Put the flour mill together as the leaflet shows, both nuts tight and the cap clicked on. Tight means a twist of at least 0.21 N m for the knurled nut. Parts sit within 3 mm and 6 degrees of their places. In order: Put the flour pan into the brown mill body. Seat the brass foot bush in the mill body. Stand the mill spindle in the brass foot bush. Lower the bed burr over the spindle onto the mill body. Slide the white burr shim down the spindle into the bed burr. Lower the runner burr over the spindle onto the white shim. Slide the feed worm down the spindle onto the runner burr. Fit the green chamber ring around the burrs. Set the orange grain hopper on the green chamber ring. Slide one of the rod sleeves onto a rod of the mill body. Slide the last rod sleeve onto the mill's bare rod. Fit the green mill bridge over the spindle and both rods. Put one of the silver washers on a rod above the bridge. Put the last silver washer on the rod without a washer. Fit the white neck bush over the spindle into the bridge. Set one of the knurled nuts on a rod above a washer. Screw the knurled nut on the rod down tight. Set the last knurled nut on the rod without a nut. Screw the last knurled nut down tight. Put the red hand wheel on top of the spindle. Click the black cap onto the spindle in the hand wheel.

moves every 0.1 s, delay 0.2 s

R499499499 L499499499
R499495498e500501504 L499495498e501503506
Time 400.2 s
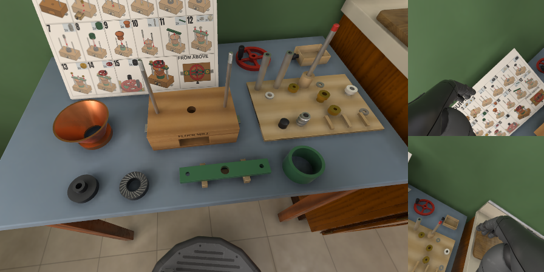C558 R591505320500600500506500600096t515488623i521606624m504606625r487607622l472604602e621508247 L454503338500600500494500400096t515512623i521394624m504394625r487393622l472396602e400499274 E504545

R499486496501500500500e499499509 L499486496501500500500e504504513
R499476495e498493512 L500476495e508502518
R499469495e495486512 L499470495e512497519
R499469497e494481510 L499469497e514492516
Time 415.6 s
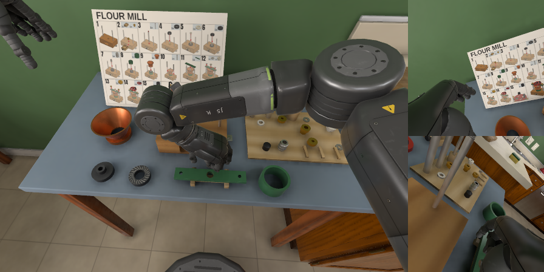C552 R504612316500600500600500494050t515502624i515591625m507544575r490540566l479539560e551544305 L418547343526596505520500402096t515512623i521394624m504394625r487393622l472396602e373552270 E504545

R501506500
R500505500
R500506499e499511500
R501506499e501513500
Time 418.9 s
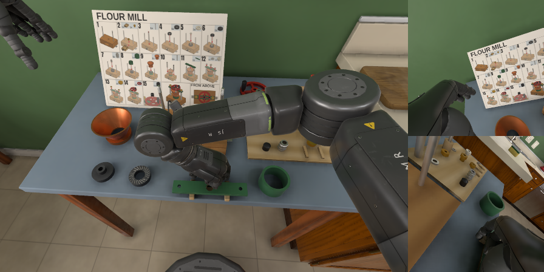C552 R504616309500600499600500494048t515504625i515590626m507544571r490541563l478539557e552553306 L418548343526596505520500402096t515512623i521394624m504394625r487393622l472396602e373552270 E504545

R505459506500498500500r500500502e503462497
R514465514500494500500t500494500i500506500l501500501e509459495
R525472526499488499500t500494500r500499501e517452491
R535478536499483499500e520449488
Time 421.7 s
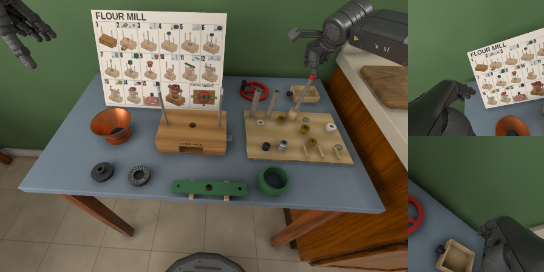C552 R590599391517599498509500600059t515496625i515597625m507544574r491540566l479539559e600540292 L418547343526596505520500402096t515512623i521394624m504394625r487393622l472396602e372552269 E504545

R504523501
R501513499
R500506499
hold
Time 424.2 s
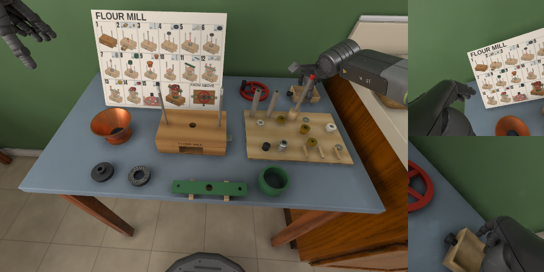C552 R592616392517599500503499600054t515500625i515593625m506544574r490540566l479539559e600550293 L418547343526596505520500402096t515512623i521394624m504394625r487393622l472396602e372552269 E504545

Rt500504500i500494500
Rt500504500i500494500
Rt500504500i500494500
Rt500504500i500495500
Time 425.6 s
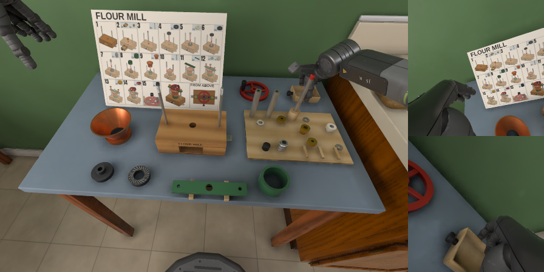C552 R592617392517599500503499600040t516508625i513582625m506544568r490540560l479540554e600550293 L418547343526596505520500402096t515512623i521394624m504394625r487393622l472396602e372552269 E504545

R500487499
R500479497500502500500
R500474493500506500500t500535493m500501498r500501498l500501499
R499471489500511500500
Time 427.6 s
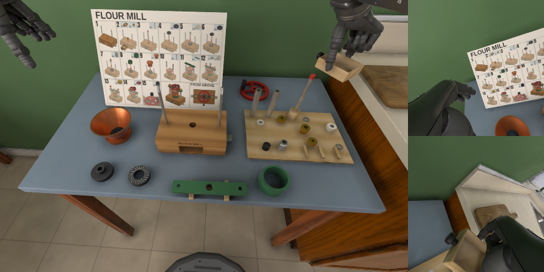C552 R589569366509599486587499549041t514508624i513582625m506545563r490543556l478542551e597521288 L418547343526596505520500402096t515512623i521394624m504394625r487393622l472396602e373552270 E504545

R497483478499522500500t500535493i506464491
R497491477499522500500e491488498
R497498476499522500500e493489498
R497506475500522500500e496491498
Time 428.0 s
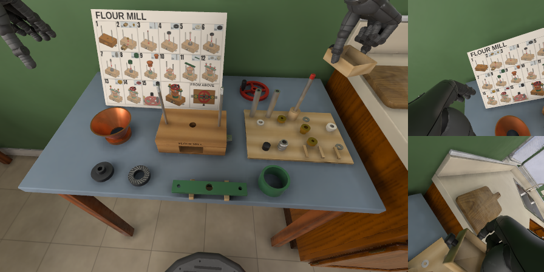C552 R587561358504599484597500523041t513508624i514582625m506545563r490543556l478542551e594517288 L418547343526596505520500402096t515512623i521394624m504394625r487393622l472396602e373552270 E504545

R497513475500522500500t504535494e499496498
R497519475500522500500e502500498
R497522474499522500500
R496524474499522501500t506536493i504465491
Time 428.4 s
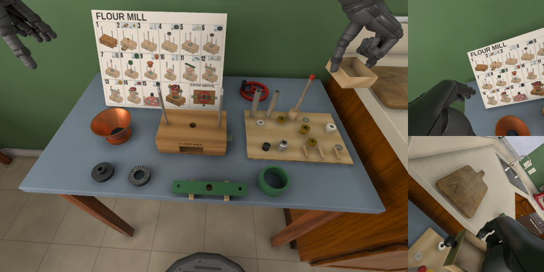C552 R586566348499599484600499491041t511508624i515582625m506545563r490543556l478542551e593513286 L418547343526596505520500402096t515512623i521394624m504394625r487393622l472396602e373552270 E504545

R496525473499522501500
R496524474500522501500
R496525473500522500500e510508498
R496525473500522500500
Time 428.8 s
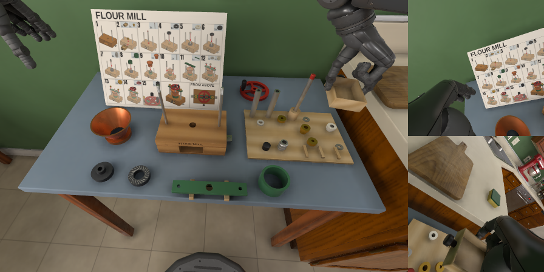C552 R584574340495599484594500466041t513508624i517582625m506545563r490543556l478542551e596516286 L418547343526596505520500402096t515512623i521394624m504394625r487393622l472396602e373552270 E504545

R496525473500522500500
R496525473499522501500t505535493
R496525474500522501500
R496524474500522501500
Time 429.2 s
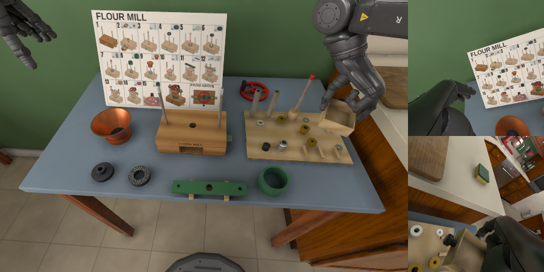C552 R581585329490599487579500438041t513508624i517582625m506545563r490543556l478542551e601520285 L418548343526596505520500402096t515512623i521394624m504394625r487393622l472396602e373552270 E504545

R496524474500522500500
R495524473500522501500
R495525473500522501500t505536493
R496524473500522501500
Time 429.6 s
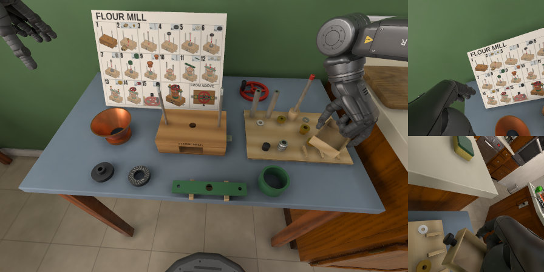C552 R580593321487599490561500421041t514508624i517582625m506545563r490543556l478542551e606524283 L418548343526596505520500402096t515512623i521394624m504394625r487393622l472396602e373552270 E504545

R496524474499522500500
R496524473499522500500
R495524474500521501500
R496523477500519501500
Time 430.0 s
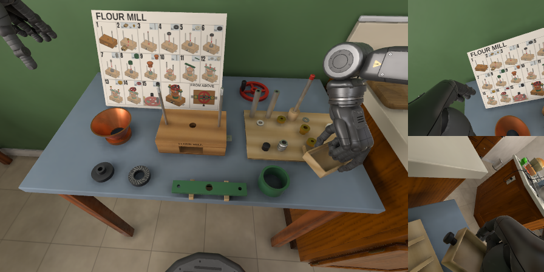C552 R578603312484599494536500407041t516508624i517582625m506545563r490543556l478542551e612528279 L418548343526596505520500402096t515512623i521394624m504394625r487393622l472396602e372552270 E504545

R497522482500515501500
R499520488500510500500e509516494
R500518493e505517499
R500513498e503513500
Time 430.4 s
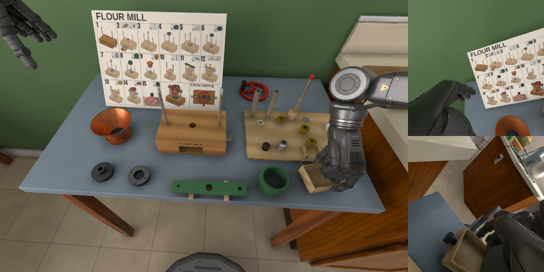C552 R576612304483599498514500401041t516508624i517582625m506545563r490543556l478542551e618533274 L418548343526596505520500402096t515512623i521394624m504394625r487393622l472396602e372552270 E504545

hold
hold
hold
hold
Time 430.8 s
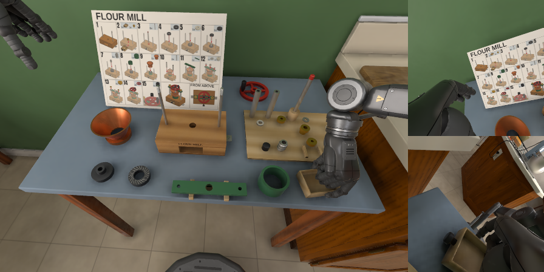C552 R576617303483599498511500401041t516508624i517582625m506545563r490543556l478542551e620538274 L418548344526596505520500402096t515512623i521394624m504394625r487393622l472396602e373552270 E504545

Rt502518499i500482498
Rt500501500i500499500
Rt500499500i500501500
Rt500499500i501502500
Rt500499500i501502500
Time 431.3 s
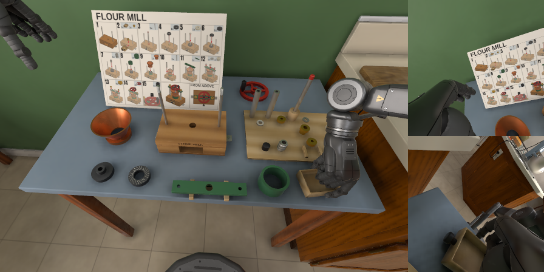C552 R576617303483599498511500401042t517507624i516583625m506545563r490543556l478542551e619538274 L418548344526596505520500402096t515512623i521394624m504394625r487393622l472396602e372552270 E504545

Rt500498500
Rt499494500i499507500m500499504r500498504l501498502
Rt499496500i499506500m500499506r500499504l500499503
Rt499499500i499504500m500500506r500498507l501498506
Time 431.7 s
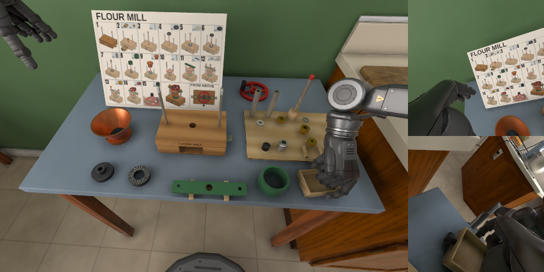C552 R576617303483599498511500401047t517504624i517586625m506545563r490543556l478542551e619538274 L418548343526596505520500402096t515512623i521394624m504394625r487393622l472396602e372552270 E504545

Ri499501500m500500506
Rm500500505r500501503l500500503
Rt499501500i499500500m500499504r500500502l500500502
Rr500500502
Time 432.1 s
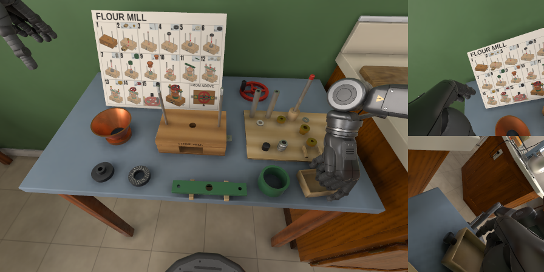C552 R576617303483599498511500401052t516501624i516591625m506544570r490541563l479539557e620537274 L418548343526596505520500402096t515512623i521394624m504394625r487393622l472396602e372552270 E504545

Rm500500501
R500495499l501500501
R500488499r500499501
R500480500500499500500
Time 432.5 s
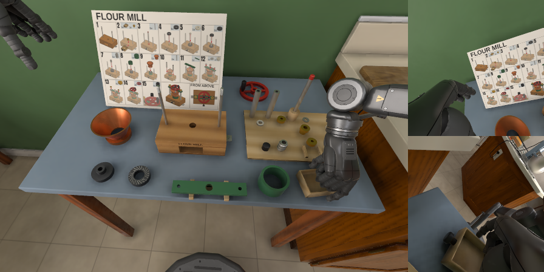C552 R576617303483599498511500401051t515502624i515592625m506543574r490541565l478539559e620537274 L418548343526596505520500402096t515512623i521394624m504394625r487393622l472396602e372552270 E504545

R501475501501497500500
R501473503501492499500t500495500i500506500
R501472506502486499500
R501473509502481498500
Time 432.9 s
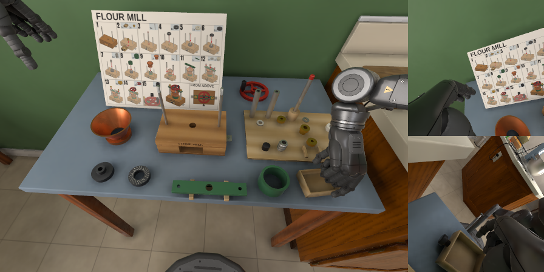C552 R576609304483599498514501401051t515502624i515592625m506544574r490540566l479539560e620535273 L418548343526596505520500402096t515512623i521394624m504394625r487393622l472396602e372552270 E504545

R501472510503479498500t500498500
R501473510502479498500
R501473510503478498500
R502473510503478498500e490484504
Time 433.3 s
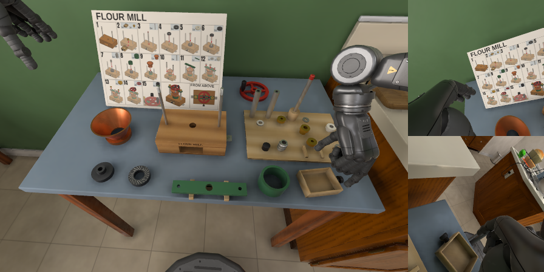C552 R576599307486599498537503407059t515496624i515598625m506544574r490540566l479539560e617531274 L418548343526596505520500402096t515512623i521394624m504394625r487393622l472396602e373552270 E504545

R502472510503479498500e490483503
R502472510503479498500e489479501
R501472510502479498500e487475500
R501473510503479497500e488477499
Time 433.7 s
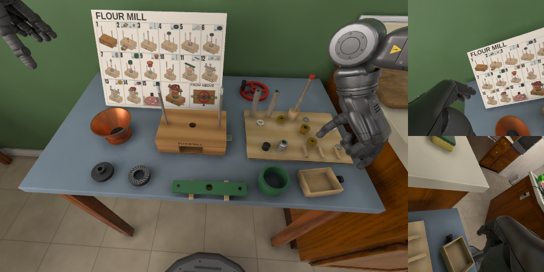C552 R577588312489599497564505423060t515496624i515598625m506544574r490540566l479539560e613523275 L418547343526596505520500402096t515512623i521394624m504394625r487393622l472396602e373552270 E504545

R501472510503479498500e488475496
R502473510503478498500e490477494
R502472510503478498500e492479493
R502472510503479498500e493481492
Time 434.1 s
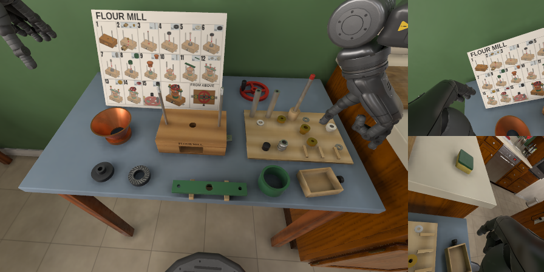C552 R577579315492600498580505441060t515496624i515598625m506544574r490540566l479539560e610516275 L418547343526596505520500402096t515512623i521394624m504394625r487393622l472396602e373552270 E504545

R502472509503479498500e492479490
R502473509503479498500e494481489
R502472509503479498500e498486489
R502473510503479498500e501491490
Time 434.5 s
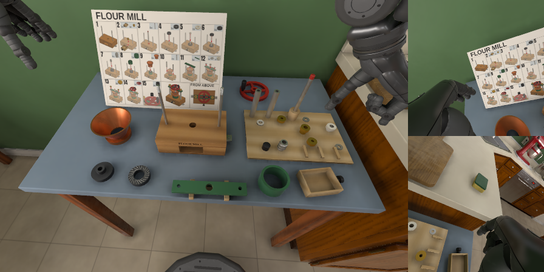C552 R578567320495600500595505469060t515496624i515598625m506544574r490540566l479539560e607506270 L418547343526596505520500402096t515512623i521394624m504394625r487393622l472396602e373552270 E504545

R503473510503479498500e502493490
R502473510503479498500
R502472509503479498500
R503473509503479498500
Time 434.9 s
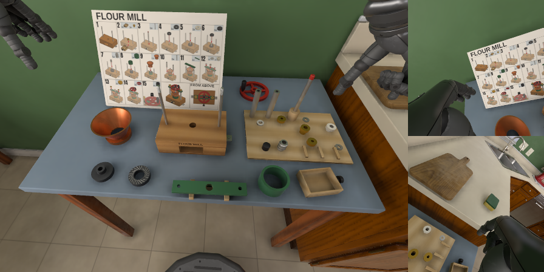C552 R579558324497600502600503496060t515496624i515598625m506544574r490540566l479539560e607503266 L418548344526596505520500402096t515512623i521394624m504394625r487393622l472396602e373552270 E504545

R505475509503478498500
R507483506503479499500
R510496501503479500500
R510509494503479501500
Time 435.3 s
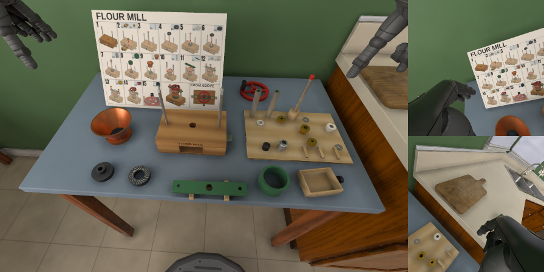C552 R580549328498600504598501521060t515496624i515598625m506544574r490540566l479539560e609502263 L418548343526596505520500402096t515512623i521394624m504394625r487393622l472396602e373552270 E504545

R507519489503478502500
R503524486502478503500
R501525485502479503500
R500525485502479503500
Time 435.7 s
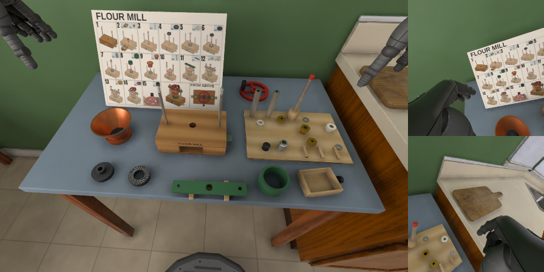C552 R582553326495600507588501547060t515496624i515598625m506544574r490540566l479539560e618508256 L418548344526596505520500402096t515512623i521394624m504394625r487393622l472396602e373552270 E504545

R500525485502479503500
R500525485502479503500
R500525485502479503500
R500525486502479503500
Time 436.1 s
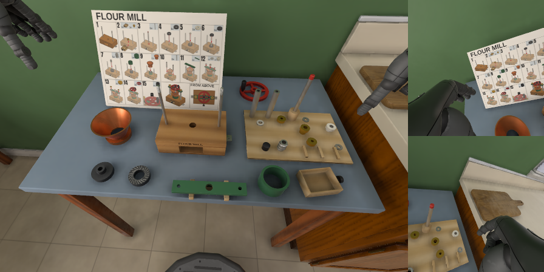C552 R582564320489599507570502572060t515496624i515598625m506544574r490540566l479539560e629522246 L418548344526596505520500402096t515512623i521394624m504394625r487393622l472396602e372552270 E504545

R500525486501478502500
R501525486501479502500
R500525486502479503500
R500525486502479503500
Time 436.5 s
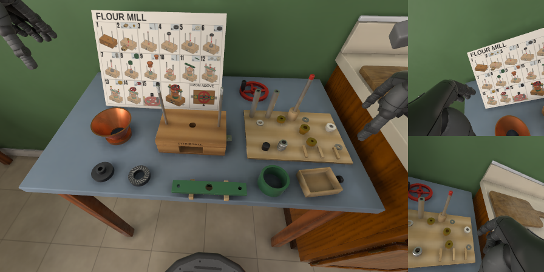C552 R582573316485599505550503587060t515496624i515598625m506544574r490540566l479539560e634532239 L418547344526596505520500402096t515512623i521394624m504394625r487393622l472396602e372552270 E504545

R500525486502478503500
R500525486502479503500
R500525486502479503500
R500525486502479502500
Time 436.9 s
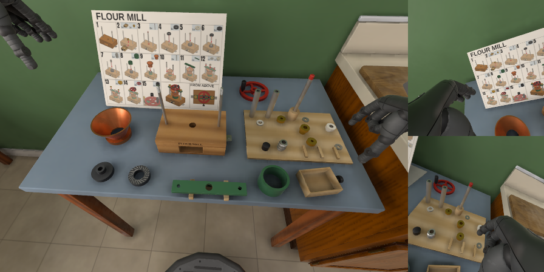C552 R581582311480598503524502597060t515496624i515598625m506544574r490540566l479539560e638545228 L418547344526596505520500402096t515512623i521394624m504394625r487393622l472396602e372552270 E504545

R500525487501480502500
R500526490501483502500
R500529493501488502500
R500532496501493501500
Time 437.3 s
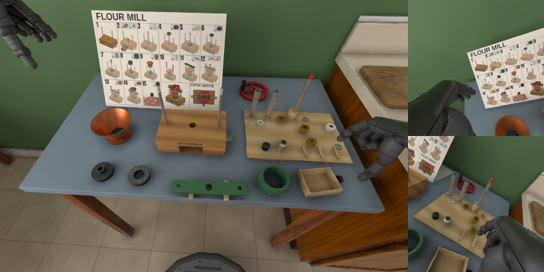C552 R581593305477597498495500600060t515496624i515598625m506544574r490540566l479539560e637557217 L418547344526596505520500402096t515512623i521394624m504394625r487393622l472396602e372552270 E504545

R500534498e500497496
R500531499500499500500e500493500
R500524500
R500514500
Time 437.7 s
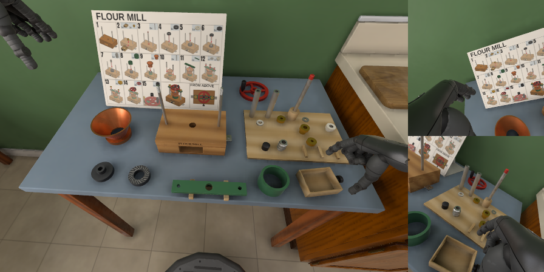C552 R581604304476597498488500599060t515496624i515598625m506544574r490540566l479539560e637558214 L418547344526596505520500402096t515512623i521394624m504394625r487393622l472396602e372552270 E504545

R500506500
hold
hold
hold
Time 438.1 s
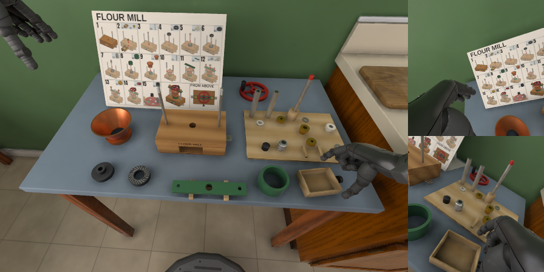C552 R581610304476597498488500599060t515496624i515598625m506544574r490540566l479539560e637556215 L418548344526596505520500402096t515512623i521394624m504394625r487393622l472396602e372552270 E504545

hold
hold
R500500501
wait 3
R500503500t500503500i500497500
R501507500t500505501i500495501
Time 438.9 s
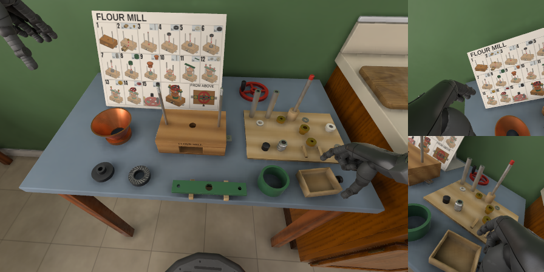C552 R581610305476597498488500599060t515496624i515598625m506544574r490540566l479539560e637556215 L418548344526596505520500402096t515512623i521394624m504394625r487393622l472396602e372552270 E504545

R501512500t501514501i501487501m500500498r500501498l500500498
R501514501t500503500i500498500m500500501r500501500l500500499
R500514501t500508500i500492500m500500498r500500498l500500499
R500510501t500493499i500506499m500500501r500500501l500500501
